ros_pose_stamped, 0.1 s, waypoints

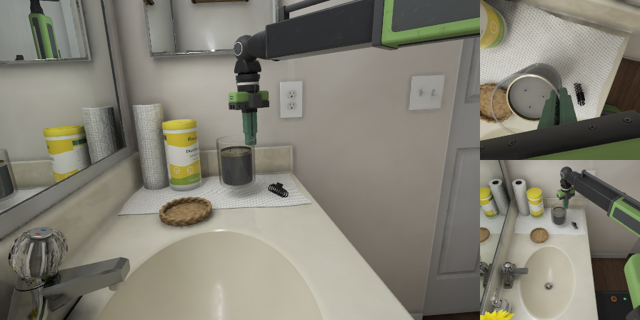R 619 491 968, 0 0 -100, 45 -89 0, 4. Camera -162 556 1111, 97 -4 -25, -5 -100 -5
pose: {position: {x: 0.6185, y: 0.4907, z: 0.9676}, orientation: {x: 0.973, y: 0.229, z: 0.001, w: 0.002}}
gripper: {position: 0.0037}

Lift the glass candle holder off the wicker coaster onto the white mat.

pose: {position: {x: 0.6185, y: 0.4903, z: 0.9453}, orientation: {x: 0.973, y: 0.229, z: -0.001, w: -0.005}}
gripper: {position: 0.0001}
